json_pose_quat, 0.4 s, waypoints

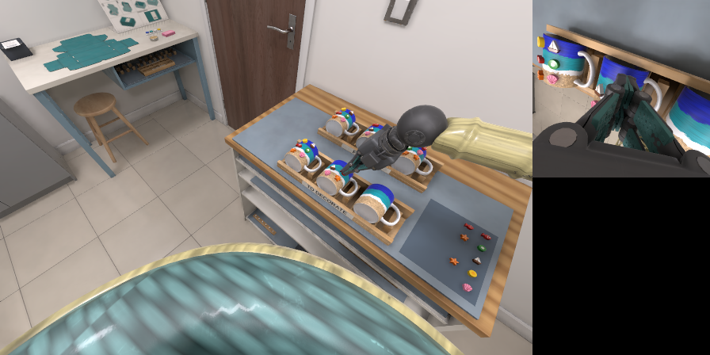R 614 38 928, 10 40 -91, -20 -89 -41, 0. Base. Camera 114 38 1437, 52 31 -80, 52 -86 0
{"arm": {"position": [0.614, 0.038, 0.928], "rotation": [0.207, -0.972, 0.108, -0.029], "gripper": 0.000}, "base": [0.000, 0.000, 0.000]}

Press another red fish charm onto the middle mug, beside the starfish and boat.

{"arm": {"position": [0.615, 0.044, 0.916], "rotation": [0.197, -0.974, 0.108, -0.028]}}
